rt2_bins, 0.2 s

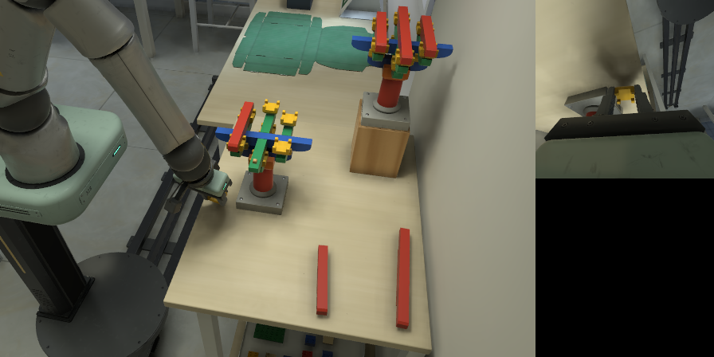R 408 48 794, 9 36 -93, -97 23 0, 34. Base. Camera 658 -592 1524, -14 70 -70, 98 20 1

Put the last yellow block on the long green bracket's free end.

0 117 97 138 129 128 131 254 128 128 128
